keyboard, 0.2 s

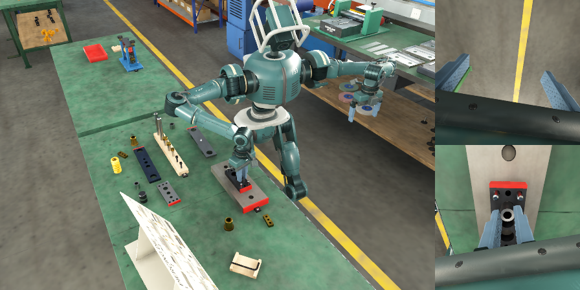R 65 985 1067, -1 100 -1, -74 -2 -67, 20. L 608 836 1275, 0 100 -1, 96 0 29, 110. Base. Camera 1067, -2 61 80, 100 4 0

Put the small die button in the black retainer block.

R> f2 x20
